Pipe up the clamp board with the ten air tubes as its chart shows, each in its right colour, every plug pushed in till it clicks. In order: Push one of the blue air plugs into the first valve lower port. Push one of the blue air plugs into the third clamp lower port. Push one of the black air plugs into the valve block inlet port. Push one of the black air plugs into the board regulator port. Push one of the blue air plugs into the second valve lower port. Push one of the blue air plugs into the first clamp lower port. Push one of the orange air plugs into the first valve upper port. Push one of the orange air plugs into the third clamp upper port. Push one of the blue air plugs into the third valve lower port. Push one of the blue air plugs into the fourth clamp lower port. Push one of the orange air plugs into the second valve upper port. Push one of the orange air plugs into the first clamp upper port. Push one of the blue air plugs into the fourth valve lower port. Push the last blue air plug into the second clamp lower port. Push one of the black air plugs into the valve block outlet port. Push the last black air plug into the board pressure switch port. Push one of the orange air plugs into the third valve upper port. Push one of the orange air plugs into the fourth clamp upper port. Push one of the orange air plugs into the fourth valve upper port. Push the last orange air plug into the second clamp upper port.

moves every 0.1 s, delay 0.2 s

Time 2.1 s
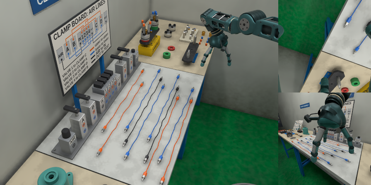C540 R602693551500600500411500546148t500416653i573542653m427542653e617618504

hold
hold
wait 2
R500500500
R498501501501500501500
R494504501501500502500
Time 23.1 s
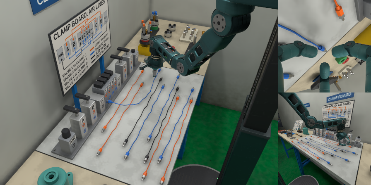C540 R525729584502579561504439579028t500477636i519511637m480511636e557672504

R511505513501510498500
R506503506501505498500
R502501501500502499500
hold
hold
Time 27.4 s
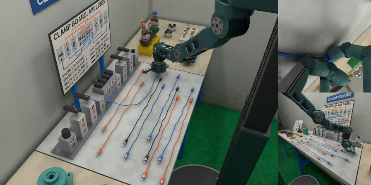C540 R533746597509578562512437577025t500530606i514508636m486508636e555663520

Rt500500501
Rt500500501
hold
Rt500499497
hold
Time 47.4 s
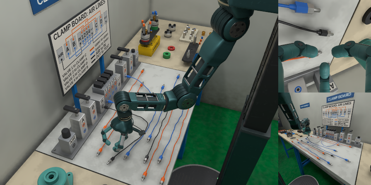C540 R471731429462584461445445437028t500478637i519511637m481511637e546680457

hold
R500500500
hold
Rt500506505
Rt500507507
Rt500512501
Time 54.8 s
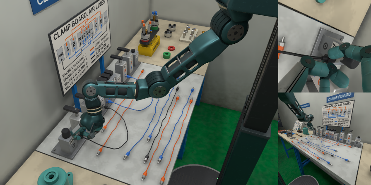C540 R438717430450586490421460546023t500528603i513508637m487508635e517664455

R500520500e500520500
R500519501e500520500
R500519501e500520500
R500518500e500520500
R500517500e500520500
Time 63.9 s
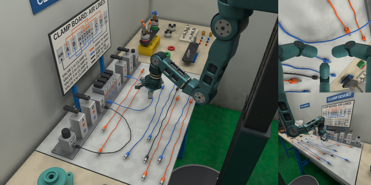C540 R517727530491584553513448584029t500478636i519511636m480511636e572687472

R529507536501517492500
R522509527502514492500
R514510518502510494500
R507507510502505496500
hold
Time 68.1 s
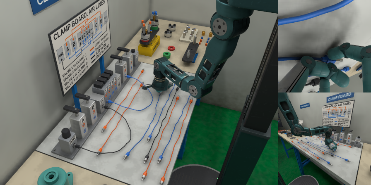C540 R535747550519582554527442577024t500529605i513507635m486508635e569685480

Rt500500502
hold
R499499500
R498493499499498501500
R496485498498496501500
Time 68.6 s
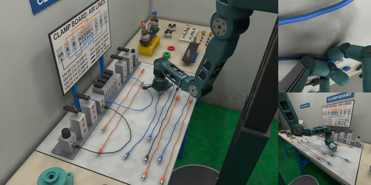C540 R535746550519582554527442577024t500529606i513507635m486508635e569685480

R493483496497490502500
R488484493496485503500
R484487490496483504500
R480489489496483505500
R477492487496483505500
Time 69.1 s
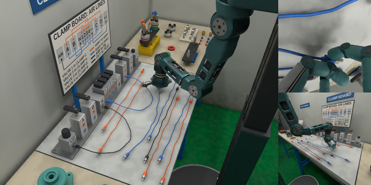C540 R530739548507585552515447584024t500529606i513507636m486508635e569685480

R475493486497483505500
R473495485498482505500
R472496485498482505500
R471497485498483505500
R469498484498483505500
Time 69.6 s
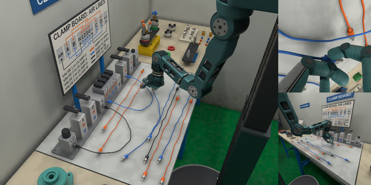C540 R517736540483587546492452587024t500529607i513507636m486508635e568685479

R469498483498482505500
R469498483498482505500
R469498483498482504500
R470499484498482504500
R470499484498482504500
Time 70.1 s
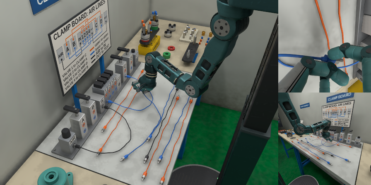C540 R500735531462586534468453583024t500529606i513507636m486508635e564685481

R471499484498482503500
R472499485497482503500
R474500485497482503500
R476500486497482502500
R477500487496482501500
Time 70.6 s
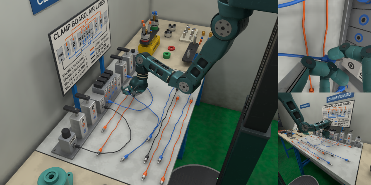C540 R484734523449584516446454570024t500529607i513507636m486508635e556682484

R480501489496482501500
R483502490496483501500
R488502492496486500500
R492502495497489499500
R495503496498493498500
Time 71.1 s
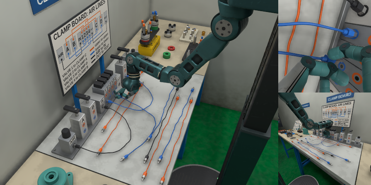C540 R473735515445583493427457552024t500529606i513507636m486508635e546677490

R496504496498497497500
hold
hold
hold
R498500501499502497500
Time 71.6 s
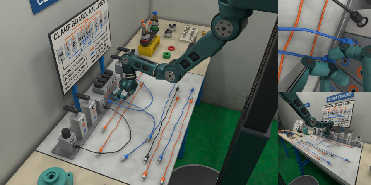C540 R471736513449585485421461547024t500529607i513507636m486508635e540673493

R496500501498503495500
R494499501
R493500502500501499500
R493500503
R493499503
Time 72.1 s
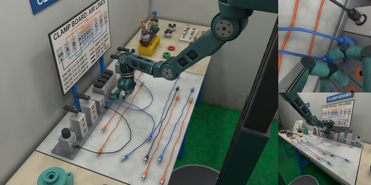C540 R469736514453587485421465550024t500529606i513507636m486508635e537670495

R493499503
R491499504500500500500
R488499505
R488499505
R486498506
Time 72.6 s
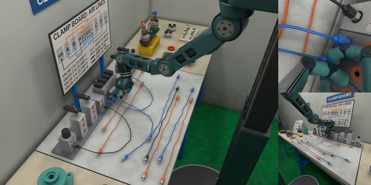C540 R466736515453587485421466550024t500529607i513507635m486508635e533667497

R485498507t500499497
hold
R491499504t500500498
R495499503
R499499501t500500501
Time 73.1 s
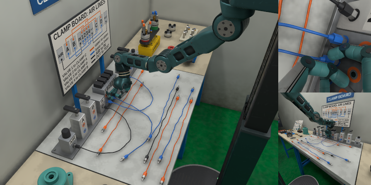C540 R464736516453587484420466550023t500529604i512507635m486508635e529663499

R502500500t500500502
R504500499
hold
R503500499
hold
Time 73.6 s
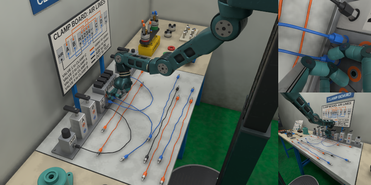C540 R465736516452587485421465550024t500529606i513507635m486508635e532666497

hold
R504499499500500501500t500500499i495497497m505497497
R505497500500500502500t500499500i499500500m501500500
R508494501502500504500t500499501i501500500m499500500
R510491500503498507500t500498502i501501499m498501500
R511490493505494510500t500498501i501501498m498501499
R511492484507489510500t500483515i505503500m495503500
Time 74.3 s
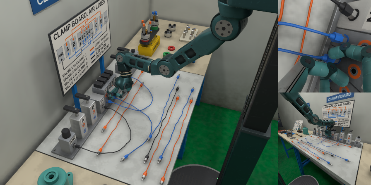C540 R466735516450586486422463550025t500528606i514508637m485509636e535669496

R510495473508486509500t500464524i510506501m490506501
R509496465508485508500t500462524m491505501
R510498458508485507500i505503500m495503500
R510498453508484505500t500482507i501500500m500500499
R510498450507484504500i498499500m502499500
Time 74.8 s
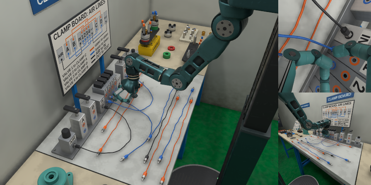C540 R471731506439578485422445529020t500497629i522513636m476514637e549679485

R510499448507484503500t500493502i496498500m504498500
R510500447506484503500t500497501m504498500
R509500448506484502500t500498501m504498500
R509501448506484502500
R509501448506484501500
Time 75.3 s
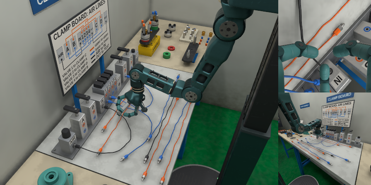C540 R477730479439576478422437498030t500479636i521512636m478513636e560685472

R509501448505484501500
R508501448505484501500
R508503450505483501500
R507503453505482501500
R506503458505482500500
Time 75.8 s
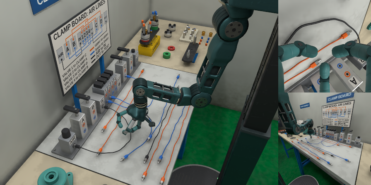C540 R482731451445578470429437469028t500478636i520511636m481511636e566686465

R506504464504483499500
R505505475502486498500
R503505485500490496500
R501503493
R500501498500498499500
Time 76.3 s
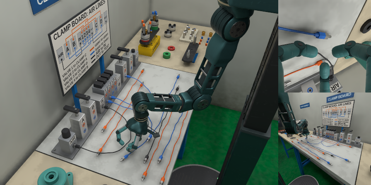C540 R485733430456581461442441444028t500478636i520511636m481511636e563686461

hold
hold
Rt500506504
Rt500507507
Rt500512501
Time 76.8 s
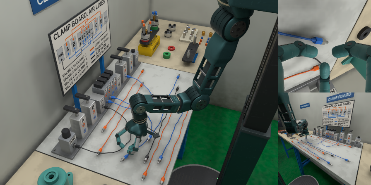C540 R486734428460582459443443441028t500478637i520511636m481511636e561685460

Rt500519490
Rt500519489
Rt500518488
Rt500516486
Rt500515486
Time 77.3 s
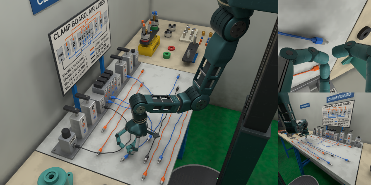C540 R486734428460582459443443441014t500501632i520511636m481511636e561685460

Rt500514487
Rt500512488
Rt500511488
hold
R500502500t500504496
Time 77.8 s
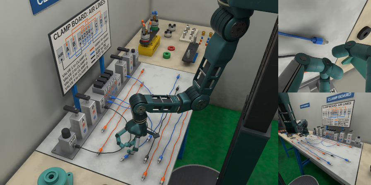C540 R486734428460582459443443441029t500523612i520511636m481511636e561685460

R500516500500501500500
R501530499500502500500
R501529499
R500520500
R500511500
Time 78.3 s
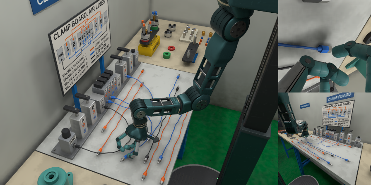C540 R486742428460582460442443442033t500529606i520511636m481511636e562685461

R500506500
hold
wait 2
Ri494496502m506496502
Rt500500501i492495498m509495498
Ri489494492m511494492
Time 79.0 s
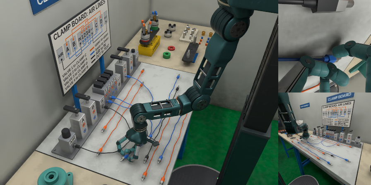C540 R486746428459582460442443442033t500529606i520511636m481511636e562685460

Ri489494491m511494491
Ri489494491m511494491
Rt500500498i489494491m511494491
Rt500500497
Rt500500498
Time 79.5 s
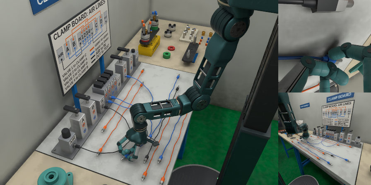C540 R486746428459582460442443442024t500529607i514508635m486508635e562685461

hold
Rt500500501
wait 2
R499492501499502499500
R498484502498504499500
R494480505497510498500
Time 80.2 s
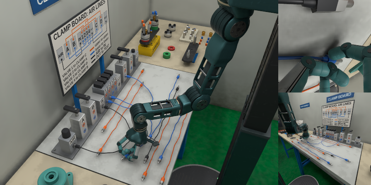C540 R486746428459582460442443442024t500529605i514508634m486508634e562685460

R490482508496515497500
R485484511495517496500
R483487513494517496500
R480489514494517496500
R479490515495517496500
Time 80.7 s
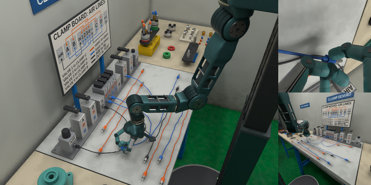C540 R481737432455581464428443461024t500529605i514508634m486508634e559685461

R477491516495517496500
R477492516494517496500
R477493516494517496500
R476494517495517496500
R476495517495517496500
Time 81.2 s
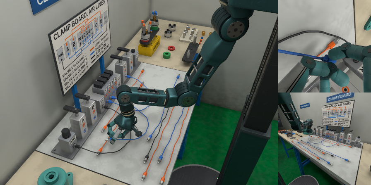C540 R469732441450581470416446492024t500529605i514508634m486508634e549682462

R476496515495517496500
R477499514495517496500
R477501513495517497500
R478503511495518497500
R480505508495517496500
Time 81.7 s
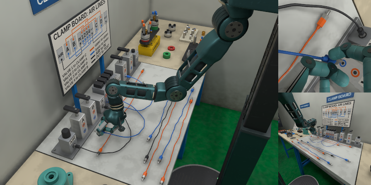C540 R456731449448583479415453524024t500529605i514508634m486508634e538677465

R484508504496514497500
R488509502497510498500
R493510500498505499500
R495508499
R498505499
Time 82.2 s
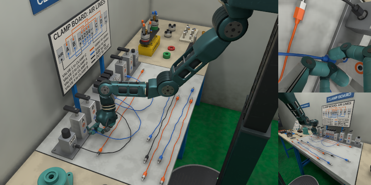C540 R447734452449585486421460548024t500529605i514508634m486508634e529671467

hold
R500500500
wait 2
R498500500497498500500
R495500501495496500500
R493500503496497500500
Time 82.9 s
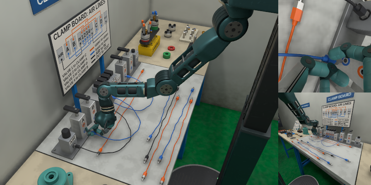C540 R446736452449584485421461548024t500529605i514508634m486508634e528670467

R494500503
R494500503
R493500503
R492499503
R490499504
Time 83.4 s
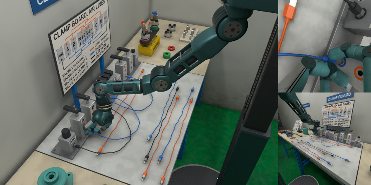C540 R443737453449584479420463547024t500529605i514508634m486508634e523666469

R488499505
R487499505
R486497506
R486496506t500500501
R488497505
